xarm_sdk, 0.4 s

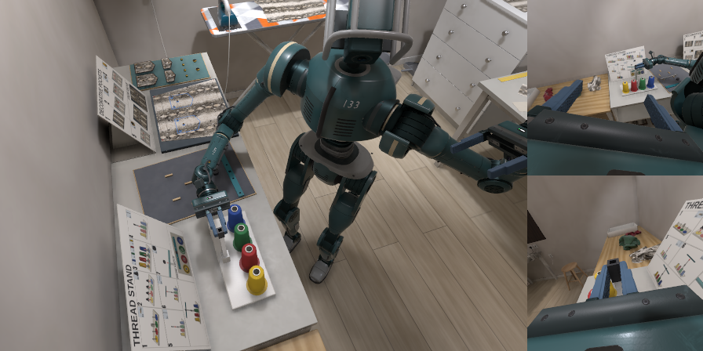R 546 -72 212, 50 86 -9, 87 -50 0, 18. L 172 386 550, 78 -54 -33, -63 -68 -38, 110. Base. Camera 830 314 1080, -48 -38 -79, -63 77 1
right.set_servo_cartesian([545.9, -72.0, 212.4, -177.5, -85.1, 57.7])
right.set_gripper_position(143)
left.set_servo_cartesian([171.7, 385.6, 549.7, -130.7, -59.9, -87.9])
left.set_gripper_position(850)
base.move(0.0, 0.0, 0.0)

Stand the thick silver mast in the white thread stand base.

right.set_servo_cartesian([546.1, -72.7, 207.8, -179.5, -84.9, 59.6])
right.set_gripper_position(4)
left.set_servo_cartesian([171.9, 385.6, 549.6, -130.8, -59.9, -87.9])
base.move(-0.1, -0.1, 0.0)
